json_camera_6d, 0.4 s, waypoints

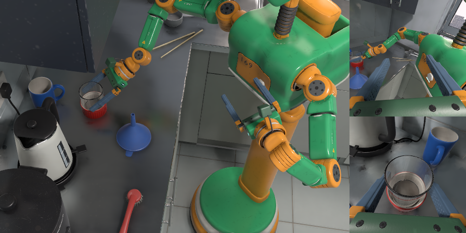R -286 -59 1531, -78 59 19, -43 -73 53, 77. L 169 -64 1159, -32 -67 67, 88 -47 -4, 80. Camera 2071, 4 -61 -79
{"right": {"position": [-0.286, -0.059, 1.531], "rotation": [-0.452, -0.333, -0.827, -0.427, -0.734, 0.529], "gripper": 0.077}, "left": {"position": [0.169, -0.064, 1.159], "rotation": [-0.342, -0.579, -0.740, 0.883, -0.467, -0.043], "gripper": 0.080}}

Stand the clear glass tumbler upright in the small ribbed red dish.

{"right": {"position": [-0.286, -0.058, 1.533], "rotation": [-0.452, -0.333, -0.828, -0.426, -0.734, 0.528], "gripper": 0.067}, "left": {"position": [0.171, -0.064, 1.159], "rotation": [-0.340, -0.579, -0.741, 0.884, -0.466, -0.042], "gripper": 0.080}}
